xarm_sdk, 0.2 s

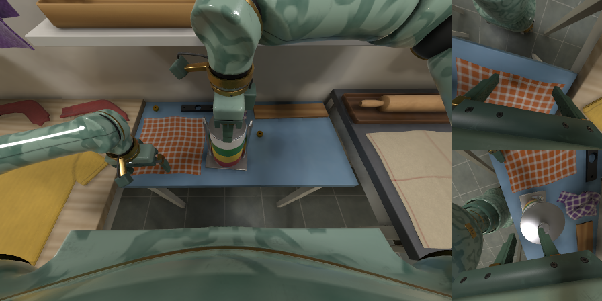R 375 -7 222, 1 1 -100, 100 -4 1, 45. L 345 249 46, -1 0 -100, -5 100 0, 110. Base. Camera 160 0 505, 48 0 -88, -1 -100 0
right.set_servo_cartesian([375.4, -7.4, 221.7, 179.7, -0.4, 87.5])
right.set_gripper_position(346)
left.set_servo_cartesian([345.2, 248.8, 45.6, 179.9, -0.3, -177.2])
left.set_gripper_position(850)
base.move(0.0, 0.0, 0.0)

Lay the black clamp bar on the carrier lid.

right.set_servo_cartesian([350.1, -7.0, 221.1, 179.8, -0.4, 87.5])
left.set_servo_cartesian([345.3, 248.7, 45.6, 179.9, -0.3, -177.2])
base.move(0.2, 0.0, 0.0)
